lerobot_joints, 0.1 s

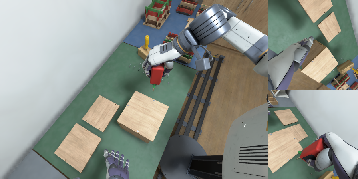R joints 80 44 -56 130 69 -96 54, 450 -107 369, 0 -1 -100, 91 41 0, 36, tips 15 22 124, 21 74 126, 4 72 125, -13 66 122, -27 68 110. L joints 34 71 -37 129 88 -60 135, 447 160 267, 15 -95 -26, -28 -29 91, 31, tips 56 -103 74, 27 -145 95, 4 -154 102, -18 -145 97, -40 -123 85. Torso joints 798. Base. Camera 376 175 773, 26 -40 -88, -87 -49 -3
{"right_j1.pos": 79.6, "right_j2.pos": 43.7, "right_j3.pos": -55.7, "right_j4.pos": 130.2, "right_j5.pos": 69.5, "right_j6.pos": -95.8, "right_j7.pos": 53.6, "right_grip.pos": 37, "right_thumb_x.pos": 15.1, "right_thumb_y.pos": 22.4, "right_thumb_z.pos": 123.9, "right_index_x.pos": 20.5, "right_index_y.pos": 73.6, "right_index_z.pos": 125.5, "right_middle_x.pos": 3.5, "right_middle_y.pos": 72.5, "right_middle_z.pos": 125.2, "right_ring_x.pos": -12.5, "right_ring_y.pos": 65.9, "right_ring_z.pos": 121.7, "right_little_x.pos": -27.1, "right_little_y.pos": 67.8, "right_little_z.pos": 109.6, "left_j1.pos": 34.4, "left_j2.pos": 70.5, "left_j3.pos": -37.4, "left_j4.pos": 129.0, "left_j5.pos": 87.6, "left_j6.pos": -59.8, "left_j7.pos": 134.9, "left_grip.pos": 32, "left_thumb_x.pos": 55.8, "left_thumb_y.pos": -103.4, "left_thumb_z.pos": 74.3, "left_index_x.pos": 26.6, "left_index_y.pos": -145.2, "left_index_z.pos": 95.1, "left_middle_x.pos": 4.3, "left_middle_y.pos": -153.5, "left_middle_z.pos": 101.9, "left_ring_x.pos": -17.6, "left_ring_y.pos": -145.1, "left_ring_z.pos": 97.4, "left_little_x.pos": -40.3, "left_little_y.pos": -122.9, "left_little_z.pos": 84.7, "t1.pos": 798.3, "forward.pos": 0.0, "left.pos": 0.0, "turn_left.pos": 0.0}

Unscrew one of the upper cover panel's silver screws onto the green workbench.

{"right_j1.pos": 78.6, "right_j2.pos": 39.8, "right_j3.pos": -58.4, "right_j4.pos": 132.1, "right_j5.pos": 65.7, "right_j6.pos": -96.8, "right_j7.pos": 58.5, "right_grip.pos": 22, "right_thumb_x.pos": 19.3, "right_thumb_y.pos": 60.1, "right_thumb_z.pos": 109.1, "right_index_x.pos": 20.1, "right_index_y.pos": 48.3, "right_index_z.pos": 118.3, "right_middle_x.pos": 4.2, "right_middle_y.pos": 58.0, "right_middle_z.pos": 120.6, "right_ring_x.pos": -12.5, "right_ring_y.pos": 65.8, "right_ring_z.pos": 121.7, "right_little_x.pos": -27.0, "right_little_y.pos": 67.8, "right_little_z.pos": 109.6, "left_j1.pos": 34.4, "left_j2.pos": 70.6, "left_j3.pos": -37.4, "left_j4.pos": 129.2, "left_j5.pos": 87.5, "left_j6.pos": -59.7, "left_j7.pos": 135.1, "left_grip.pos": 32, "left_thumb_x.pos": 56.3, "left_thumb_y.pos": -103.5, "left_thumb_z.pos": 74.6, "left_index_x.pos": 27.0, "left_index_y.pos": -144.8, "left_index_z.pos": 95.8, "left_middle_x.pos": 4.0, "left_middle_y.pos": -152.8, "left_middle_z.pos": 102.6, "left_ring_x.pos": -17.6, "left_ring_y.pos": -145.1, "left_ring_z.pos": 97.5, "left_little_x.pos": -40.4, "left_little_y.pos": -123.5, "left_little_z.pos": 84.2, "t1.pos": 798.3, "forward.pos": 0.0, "left.pos": -0.1, "turn_left.pos": 0.0}
